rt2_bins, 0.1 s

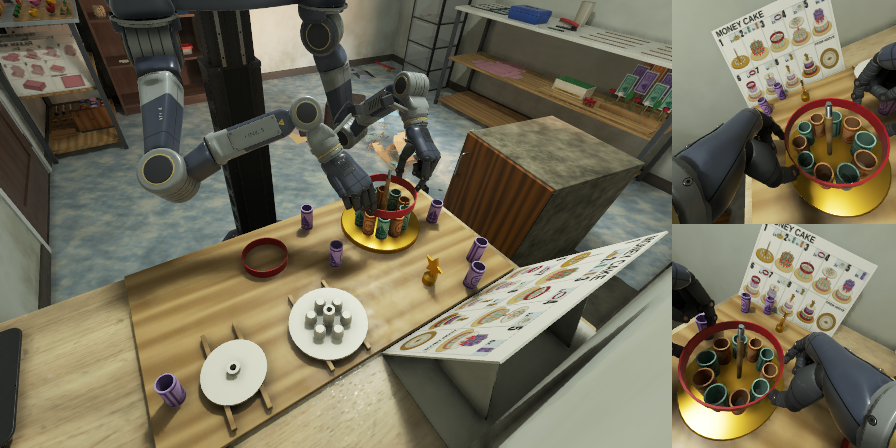R 487 96 121, 1 31 -95, 100 9 4, 29, tips 15 16 125, 15 77 125, 6 43 74, -10 41 66, -22 39 60. L 475 247 123, 7 -31 -95, -100 -9 -4, 29, tips 15 -16 125, 15 -77 125, 6 -44 74, -9 -40 66, -21 -39 59. Base. Camera 946 -282 607, -60 40 -69, 52 85 5

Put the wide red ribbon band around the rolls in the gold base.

0 128 128 128 128 128 128 185 128 129 128 128 128 128 128 128 128 128 128 128 128 128 128 128 128 128 128 128 128 183 128 128 128 128 128 128 128 128 128 128 128 128 128 128 128 128 128 128
